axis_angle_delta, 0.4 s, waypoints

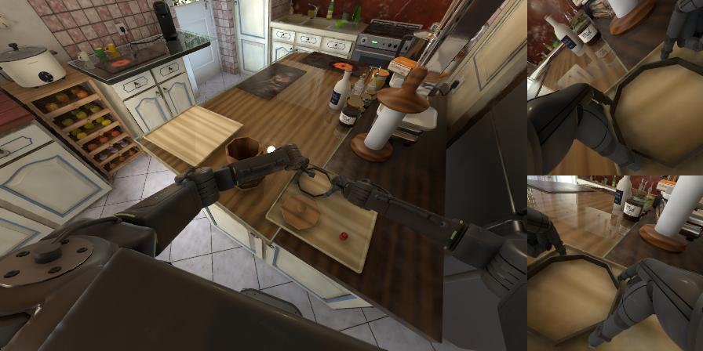R 587 -105 19, 11 44 -89, 97 -26 0, 61, tips 13 -10 103, 12 89 104, 5 36 62, -8 34 56, -18 33 50. L 618 15 20, -1 -5 -100, -97 26 0, 60, tips 12 10 103, 12 -89 104, 6 -36 62, -9 -34 55, -18 -32 50. Base. Head 18 52. Camera 127 22 611, 58 19 -79, 31 -95 0

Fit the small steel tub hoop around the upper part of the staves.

right position: 0.0 0.0 0.0; rotation: 0.66 -0.63 0.41 0.3; gripper: 4.8; thumb: 0.0 1.0 0.1; index: 0.0 -1.0 0.1; middle: 0.0 0.0 -0.1; ring: 0.0 0.0 0.0; little: 0.0 0.0 -0.1
left position: 0.0 0.0 -0.1; rotation: -0.88 -0.40 0.26 0.4; gripper: 4.7; thumb: 0.0 -0.9 0.1; index: 0.0 1.0 0.1; middle: 0.0 0.0 0.0; ring: 0.0 0.0 -0.1; little: 0.0 0.0 0.0
base: 0.0 -0.1 0.0
head: -0.1 -0.1
